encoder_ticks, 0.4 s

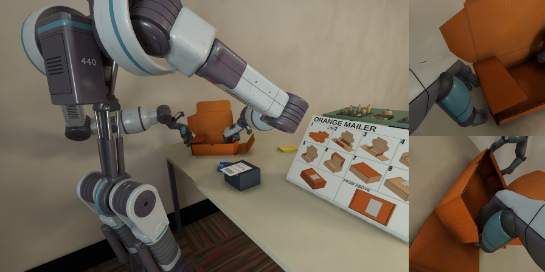R joints 52 35 -64 79 90 -47 -94, 714 -81 31, 46 13 -88, -27 96 0, 0, tips 20 47 152, 32 64 153, 6 64 153. L joints 24 44 -46 117 13 -68 83, 572 151 74, 10 -31 -94, -94 -35 1, 60, tips 21 -18 153, 29 -98 155, 6 -99 154. Torso joints 571. Base. Camera -433 -581 481, 82 50 -29, 50 -86 -9
2636,2445,1318,2942,3075,1517,983,0,20,47,152,32,64,153,6,64,153,2325,2549,1529,3377,2193,1274,2987,60,21,-18,153,29,-98,155,6,-99,154,571,0,0,2048

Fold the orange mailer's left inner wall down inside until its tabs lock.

2635,2436,1316,2920,3083,1511,966,0,25,77,140,29,48,146,7,54,149,2336,2532,1536,3364,2191,1249,2999,58,21,-20,153,29,-98,155,6,-98,154,569,0,0,2048
